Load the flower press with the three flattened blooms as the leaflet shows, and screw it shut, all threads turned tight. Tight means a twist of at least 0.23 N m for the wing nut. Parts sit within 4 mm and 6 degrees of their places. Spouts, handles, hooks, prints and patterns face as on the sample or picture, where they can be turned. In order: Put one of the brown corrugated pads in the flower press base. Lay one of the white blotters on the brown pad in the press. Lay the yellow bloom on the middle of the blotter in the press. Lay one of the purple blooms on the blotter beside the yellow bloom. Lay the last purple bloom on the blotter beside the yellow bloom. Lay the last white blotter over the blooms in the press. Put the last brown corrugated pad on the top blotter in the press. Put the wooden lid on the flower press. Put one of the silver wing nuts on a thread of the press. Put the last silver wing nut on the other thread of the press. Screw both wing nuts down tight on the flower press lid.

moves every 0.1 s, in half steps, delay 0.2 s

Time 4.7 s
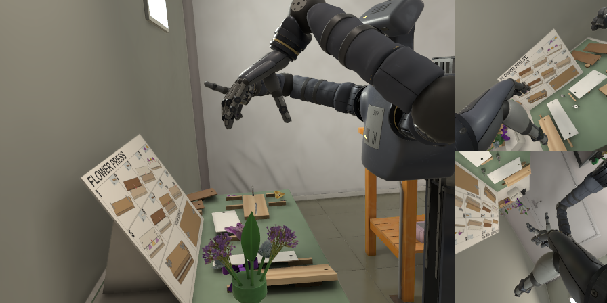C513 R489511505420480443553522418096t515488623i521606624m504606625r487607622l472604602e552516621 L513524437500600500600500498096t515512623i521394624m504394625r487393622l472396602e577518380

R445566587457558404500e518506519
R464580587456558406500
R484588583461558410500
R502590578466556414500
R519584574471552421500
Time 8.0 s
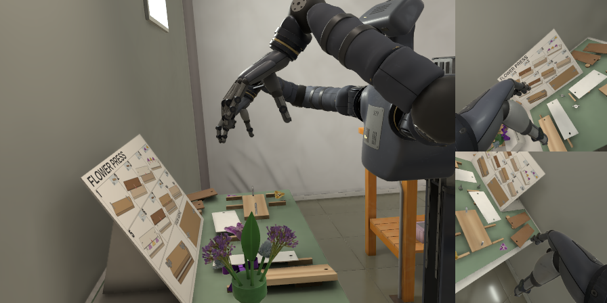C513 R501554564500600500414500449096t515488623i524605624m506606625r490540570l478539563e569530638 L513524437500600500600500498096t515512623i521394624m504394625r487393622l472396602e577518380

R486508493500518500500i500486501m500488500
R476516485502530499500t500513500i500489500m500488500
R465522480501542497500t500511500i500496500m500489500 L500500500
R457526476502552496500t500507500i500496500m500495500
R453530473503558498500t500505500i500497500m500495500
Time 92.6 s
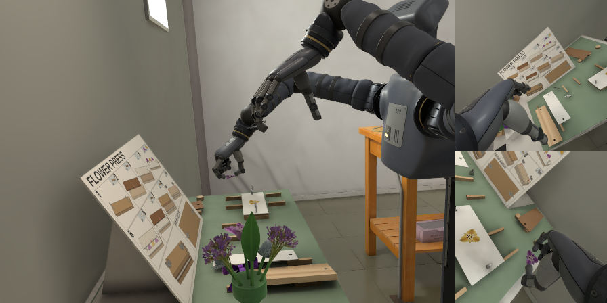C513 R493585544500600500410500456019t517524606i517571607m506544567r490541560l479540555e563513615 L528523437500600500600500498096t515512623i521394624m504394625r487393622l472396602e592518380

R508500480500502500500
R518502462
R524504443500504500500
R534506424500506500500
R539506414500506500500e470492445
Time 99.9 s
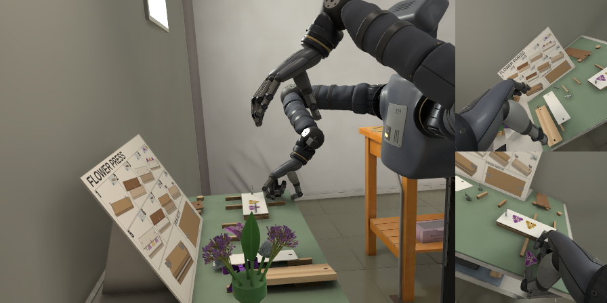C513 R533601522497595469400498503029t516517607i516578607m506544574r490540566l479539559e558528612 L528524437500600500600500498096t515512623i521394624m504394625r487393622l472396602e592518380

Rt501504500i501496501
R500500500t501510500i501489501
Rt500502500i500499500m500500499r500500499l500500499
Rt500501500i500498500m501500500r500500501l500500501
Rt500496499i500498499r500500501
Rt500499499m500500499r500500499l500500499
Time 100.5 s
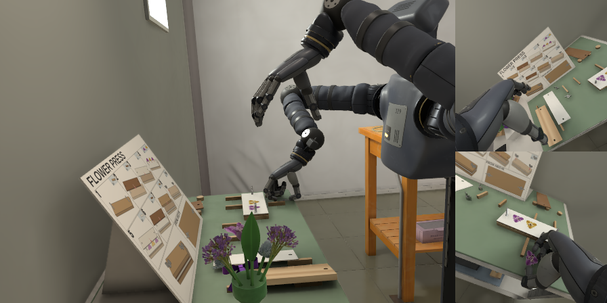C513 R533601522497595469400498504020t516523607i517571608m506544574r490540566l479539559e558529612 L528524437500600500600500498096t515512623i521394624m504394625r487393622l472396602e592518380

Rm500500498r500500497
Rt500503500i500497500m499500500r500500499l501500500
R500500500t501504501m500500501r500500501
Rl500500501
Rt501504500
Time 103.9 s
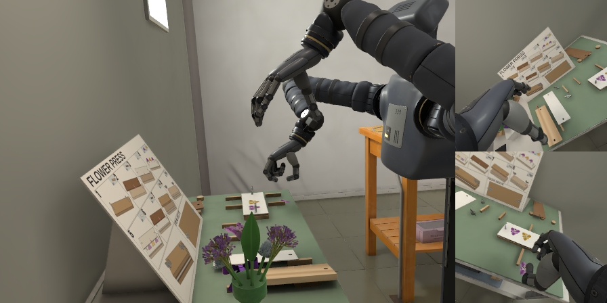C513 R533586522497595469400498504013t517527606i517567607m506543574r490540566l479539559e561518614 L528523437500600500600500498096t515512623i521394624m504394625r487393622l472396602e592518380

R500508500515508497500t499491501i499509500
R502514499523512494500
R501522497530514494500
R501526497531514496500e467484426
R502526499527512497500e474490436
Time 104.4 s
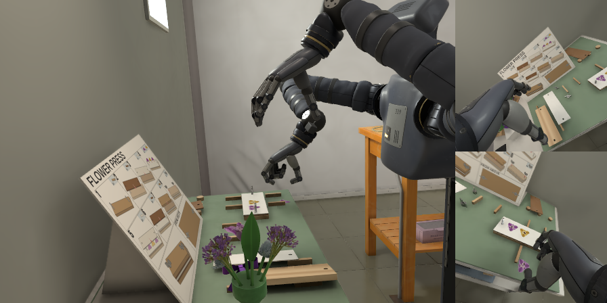C513 R533588522498598483401500511029t516517607i516577608m506543574r490540566l479539559e557516606 L528523437500600500600500498096t515512623i521394624m504394625r487393622l472396602e592518380

R500520500518510498500e483496453
R501514502509506499500e491502475
R500508500
hold
hold
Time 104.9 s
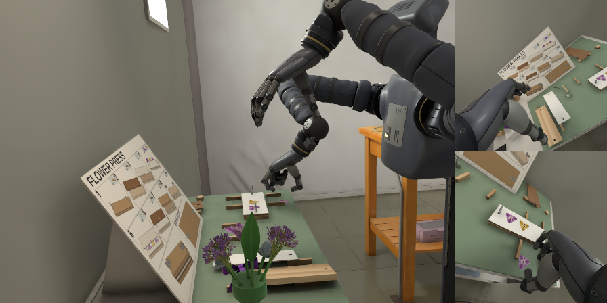C513 R534594522500600500402500519029t516517607i516577608m506543574r490540566l479539559e551514592 L528523437500600500600500498096t515512623i521394624m504394625r487393622l472396602e592518380

hold
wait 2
R501506502
R501512502500498500500
R500520500
R500526500
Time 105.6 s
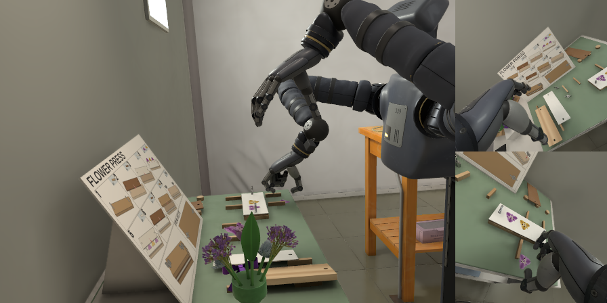C513 R534595523500600500402500519029t516517607i516577608m506543574r490540566l479539559e550515591 L528524437500600500600500498096t515512623i521394624m504394625r487393622l472396602e592518380

R500526500
R500522500
R500518500
R501514502
R501508502
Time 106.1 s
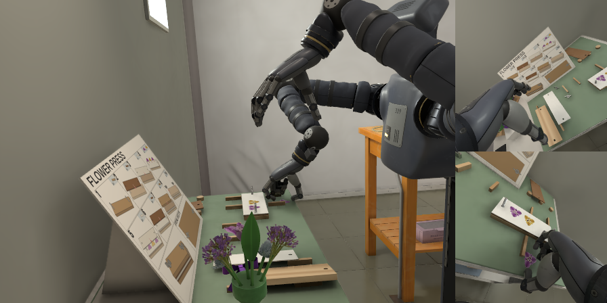C513 R534601522500600500402500518029t516517607i516577608m506543574r490540566l479539559e549519591 L528524437500600500600500498096t515512623i521394624m504394625r487393622l472396602e592518380

hold
Rt501505499i500496500
Rt501506499i501490500
Ri501490500
R503504501t500503500i500495500
Rt500500501i500499500
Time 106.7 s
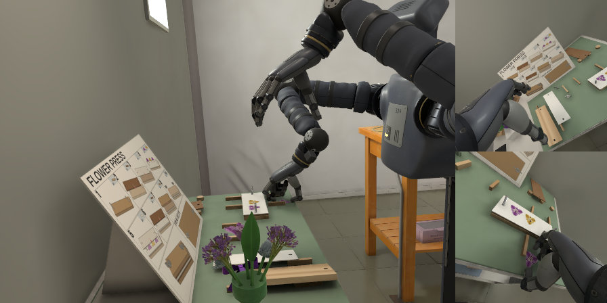C513 R533602523499600500402499519024t517520606i516575607m506543574r490540566l479539559e549520591 L528524437500600500600500498096t515512623i521394624m504394625r487393622l472396602e592518380

Rt499499500i500498500m500500499r500500499l500500499
Rt500499500m500500497r500500497l500500498
Rt500500499i501496499l501500497
Rm500500497r500500497
Rt500502500m500500497r500500497l501501498
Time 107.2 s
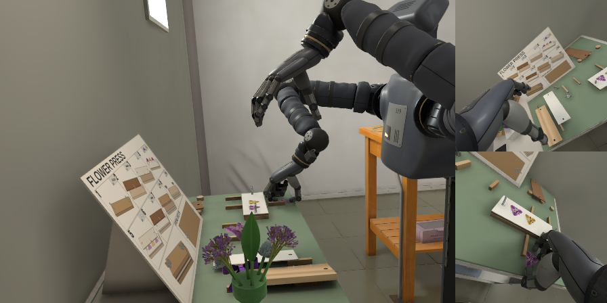C513 R533603523499600500402499519020t516522606i517570607m506543573r490540565l478539559e549521591 L528524437500600500600500498096t515512623i521394624m504394625r487393622l472396602e592518380

Rm500500497l500501498
Rm500500497r500501498
Ri500496500
R500502500
R500498500
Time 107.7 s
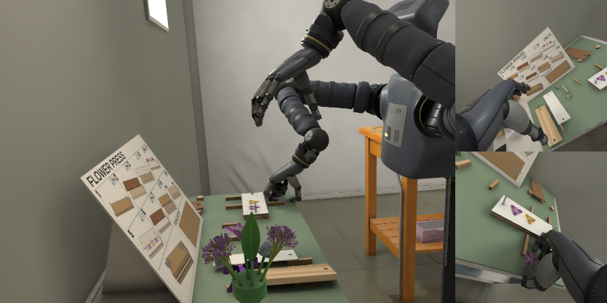C513 R534603523499600500402499519019t517522606i517570607m506544568r490540561l479540555e549521591 L528523437500600500600500498096t515512623i521394624m504394625r487393622l472396602e592518380

R502488499
R502474499e504478499
R500460500t500500499e508468504
R500452500e510468508
R500450500m500500501e511468509
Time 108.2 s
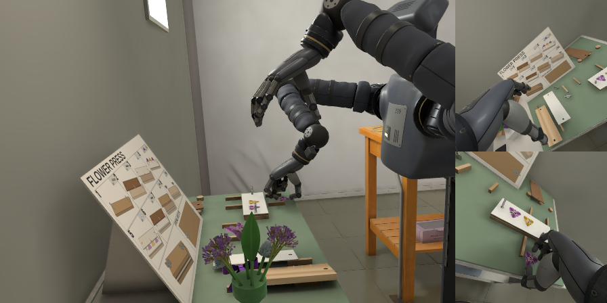C513 R534599522500600500402500518019t517522607i517569608m506543567r490541561l479540555e549518591 L528524437500600500600500498096t515512623i521394624m504394625r487393622l472396602e592518380

R500452500
R501460502
R500472500
R500486500
hold
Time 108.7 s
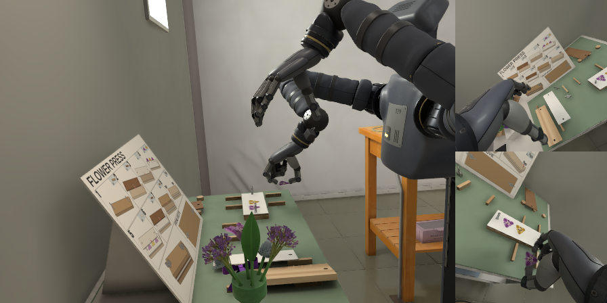C513 R534586523500600500402500518020t517521606i517569608m506543568r490541561l479540555e552510593 L528523437500600500600500498096t515512623i521394624m504394625r487393622l472396602e592518380

hold
R500500500
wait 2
R498500501500494500500
R496500501500486500500
R491500501500474500500
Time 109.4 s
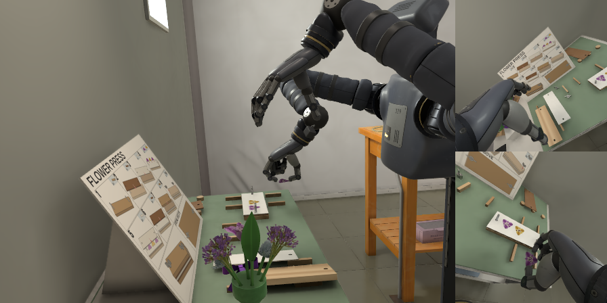C513 R534585522500600500402500518020t517521606i517569608m506543568r490541561l479540555e553509594 L528523437500600500600500498096t515512623i521394624m504394625r487393622l472396602e592518380

R488502503500462500500
R485502503500452500500e521500546
R482502502499446498500e525498548
R481502503499444498500
R481502503500444500500
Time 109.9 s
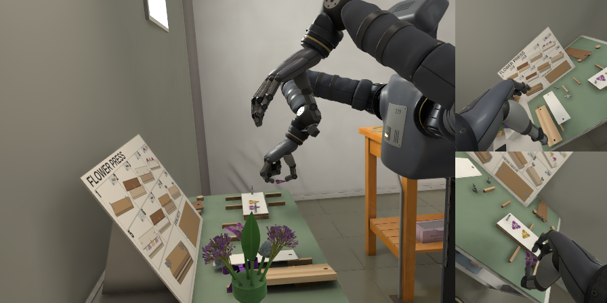C513 R530586523500600501401500484020t517521606i517569608m506543568r490541561l479540555e556510602 L528524437500600500600500498096t515512623i521394624m504394625r487393622l472396602e592518380

R482504502500442500500
R482502502500442500500
R482502502499442498500e515494519
R482502502499442498500e509492511
R481502503498444501500m500500499
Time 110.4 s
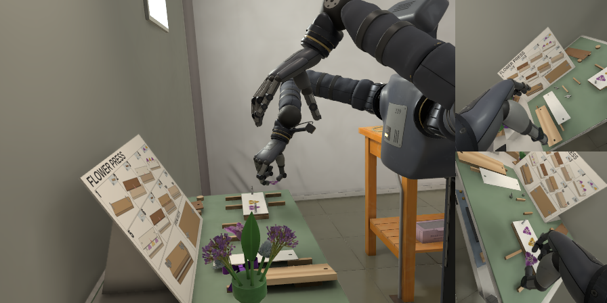C513 R525587524501600501424501435020t517521606i517569608m506543568r490541561l479540555e562511613 L528524437500600500600500498096t515512623i521394624m504394625r487393622l472396602e592518380

R479502502498446501500l500500499e497532509
R482502502498444501500r499501499e492562513
R483502504500442500500
R482504502500442500500
R481504501500440500500
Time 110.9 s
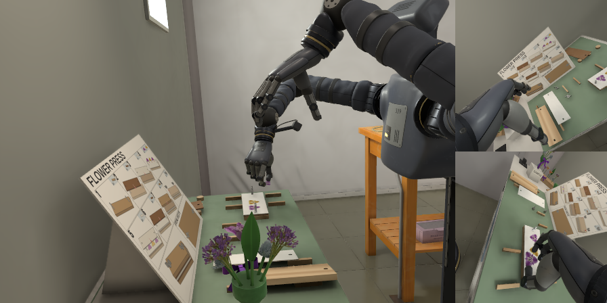C513 R520587524501600500467500406020t517521606i517569608m506543567r490541560l478540554e562517615 L528523437500600500600500498096t515512623i521394624m504394625r487393622l472396602e592518380

R481502501500440500500
R482502502498442501500
R482502502498442501500e473524456
R482504502500442500500e472514447
R484506501500446500500
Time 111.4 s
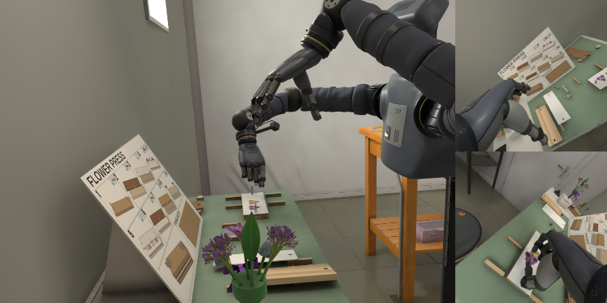C513 R515588525501600500521500402020t517521606i517569608m506543567r490541560l478540554e556531610 L528524437500600500600500498096t515512623i521394624m504394625r487393622l472396602e592518380

R484510501500450500500
R487516502501460502500
R491522501501472502500
R496522501500484500500
R498522501
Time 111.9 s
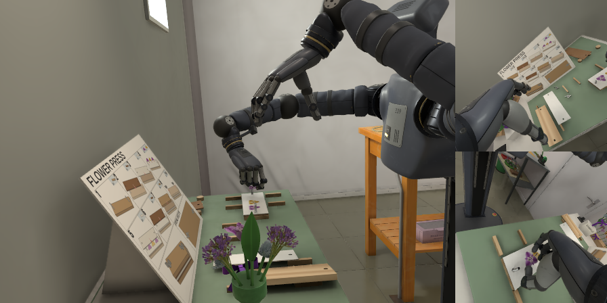C513 R511591525500600500562500421020t517521606i517569608m506543567r490541560l478540554e550535596 L528524437500600500600500498096t515512623i521394624m504394625r487393622l472396602e592518380

R498516501
R498508501
hold
hold
hold
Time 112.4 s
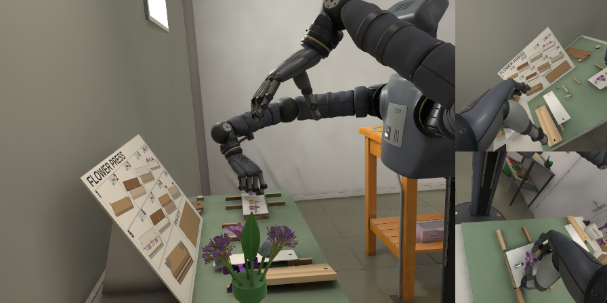C513 R510595525501600500565499424020t517521606i517569608m506543567r490541560l478540554e549538593 L528523437500600500600500498096t515512623i521394624m504394625r487393622l472396602e592518380

R501500502
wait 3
R500502500
R500504500501502502500
R500508500
R500510500501502502500
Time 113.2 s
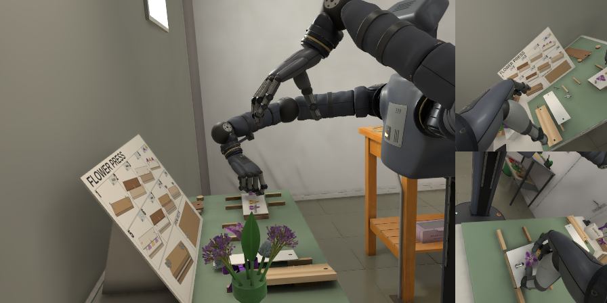C513 R510595525500600500565500424020t517521606i517569608m506543567r490541560l478540554e549538593 L528524437500600500600500498096t515512623i521394624m504394625r487393622l472396602e592518380

R500510500
R500508500i500498499m500500501r500500501l500500501
R500506500i500499500m500500501r500500501l500500501e499496498
Rt500499500i500501500m500500499r500500499l500500499
Rt500498500i500502500m500500499r500500499l500500499
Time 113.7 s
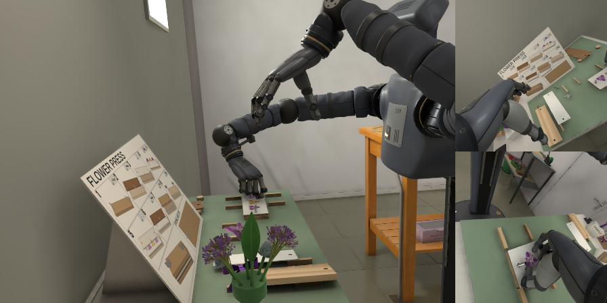C513 R510598525500600501564501423020t517521606i517569608m506543568r490541560l478540554e549539593 L528524437500600500600500498096t515512623i521394624m504394625r487393622l472396602e592518380

Rt499496500i499504500
Rt499495500i499505500
Rt499498500i499505500
Ri499504501
Rt500501500i499503501
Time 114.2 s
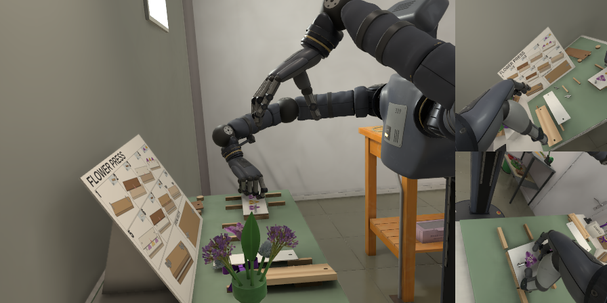C513 R510598525499600501564501423025t516517607i517572607m506543567r490541559l478540554e549538593 L528524437500600500600500498096t515512623i521394624m504394625r487393622l472396602e592518380

hold
hold
Ri500502501
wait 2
R500498500t500498500i499506500m500500503r500500502l501499502
R500494500i499507500m500500505r500501503l501499504
R500482500m500500506r500500504
R502468499i500499500l501500504
R501460497500506500500r500500502l500500502
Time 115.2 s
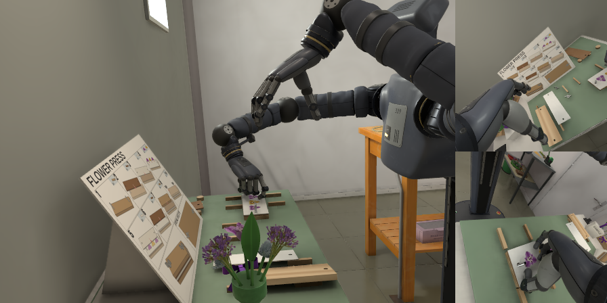C513 R510597525500600501564501423030t516516607i516580608m506543571r490542562l478539556e549538593 L528524437500600500600500498096t515512623i521394624m504394625r487393622l472396602e592518380

R500458493500514500500m500500501r500500502
R501466487500524500500l500500501
R501478483500536500500i500499500m500500501r500499501e507480522 Le500502500
R499488477500546500500r500499501e509482525
R499496474498554501500e511484527 Le500500500
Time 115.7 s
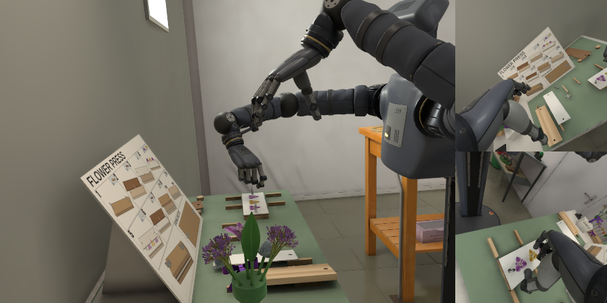C513 R510587523500600501553501415029t516516607i516578608m506543574r490541565l478539559e549534596 L528524437500600500600500498096t515512623i521394624m504394625r487393622l472396602e592518380

R500500471498556501500e512478525
R500500471500556500500
R498496472498558501500
R501500473498558501500
R501500473500556500500
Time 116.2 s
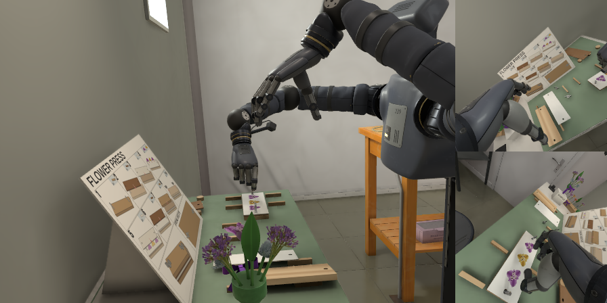C513 R510586516500600501504501400029t516516607i516578608m506543574r490540566l478539560e552528601 L528523437500600500600500498096t515512623i521394624m504394625r487393622l472396602e592518380

R500500471500556500500e502434477
R499500469498556501500
R500500471498556501500
R502502474500552500500
R500506478500546500500
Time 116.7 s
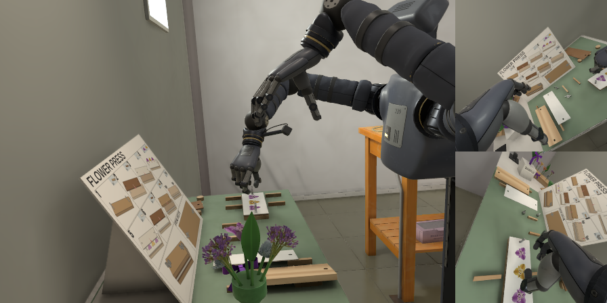C513 R509586508499600501453500412029t516516607i516578608m506543574r490540566l478539560e553513598 L528524437500600500600500498096t515512623i521394624m504394625r487393622l472396602e592518380

R499510484500534500500
R498512489500524500500
R499512496
R502510499500504500500
R500504500
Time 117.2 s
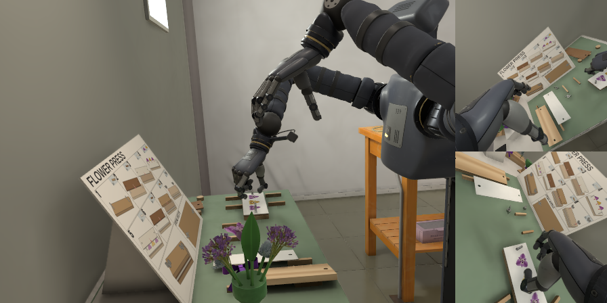C513 R509589503499600501427500432029t516516607i516578608m506543574r490540566l478539560e553503587 L528524437500600500600500498096t515512623i521394624m504394625r487393622l472396602e592518380

hold
hold
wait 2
R501506502
R501512502497500499500
R502518499e496508498
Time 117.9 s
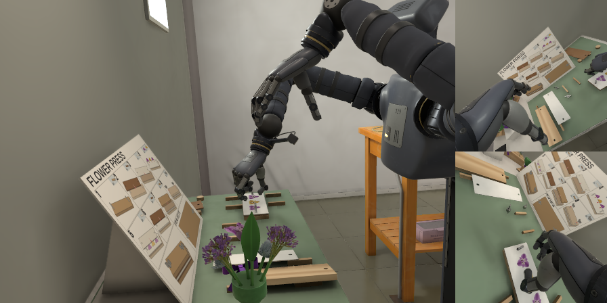C513 R509590503499600501426500433029t516516607i516578608m506543574r490540566l478539560e552504586 L528524437500600500600500498096t515512623i521394624m504394625r487393622l472396602e592518380

R502524499
R502524499
R500522500
R500518500
R500514500
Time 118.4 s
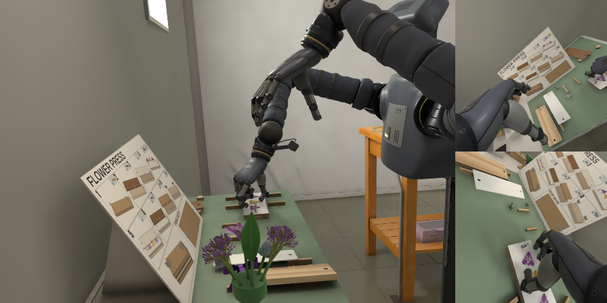C513 R510595503500600500426500433029t516516607i516578608m506543574r490540566l478539560e551507586 L528524437500600500600500498096t515512623i521394624m504394625r487393622l472396602e592518380

R500510500
hold
hold
Rt501504500i501496500
Rt501509500i501492500
Rt500503499i500497499m500500499r500500499l501500499
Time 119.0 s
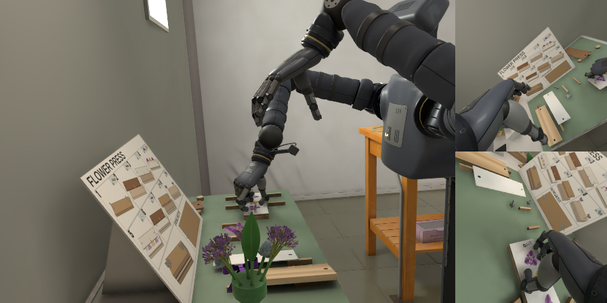C513 R510598503500600500426499433029t516516607i516577608m506543574r490540566l478539560e550509585 L528523437500600500600500498096t515512623i521394624m504394625r487393622l472396602e592518380

Rt500502499i500498499m500500497r500500497l501500497
Rt500501500i500499500
Rt500501500m500500497r500500497
R500502500m500500497r500500497l500500498
Rt500502500i500498500m500500497
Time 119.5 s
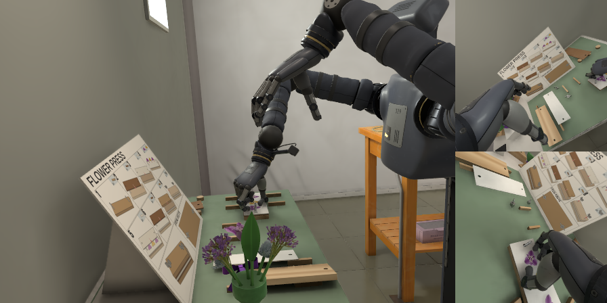C513 R510598503500600500426500433020t516522606i517572607m506543572r490540563l479539557e550509585 L528524437500600500600500498096t515512623i521394624m504394625r487393622l472396602e592518380

Rm500500497r500501498l500501498
hold
Rt501502500i500498500r500501499
R500498500
R500492500
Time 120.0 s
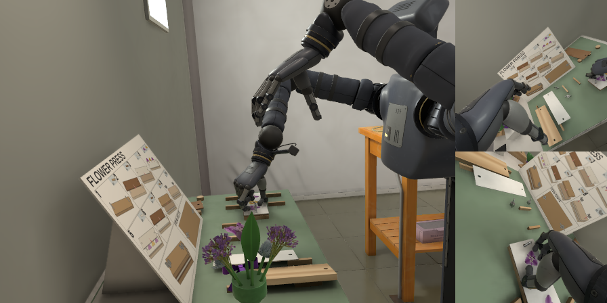C513 R510598503500600500426500433019t516523606i517571607m506543568r490541560l479540555e550509585 L528523437500600500600500498096t515512623i521394624m504394625r487393622l472396602e592518380

R500486500t500503500i500497500
R501482502t500503499
R501488502
R500496500
hold
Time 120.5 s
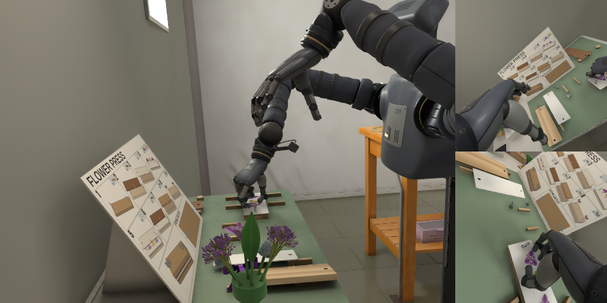C513 R510595503500600500426500433019t517523607i517570608m506543567r490541560l479540555e551508586 L528523437500600500600500498096t515512623i521394624m504394625r487393622l472396602e592518380

hold
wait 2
R502502499500498500500
R503504501500496500500
R503506501500494500500
R503508501500494500500e501498497
